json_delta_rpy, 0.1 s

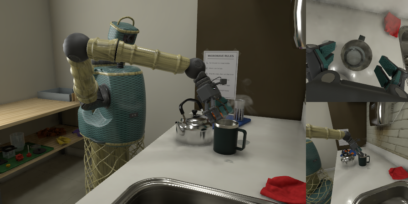R 859 6 137, 55 16 -82, 28 -96 0, 112. Camera 1461 -789 407, -79 58 -21, 60 80 0

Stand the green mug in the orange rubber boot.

{"arm": {"position": {"x": 3.2, "y": 1.1, "z": -10.9}}}
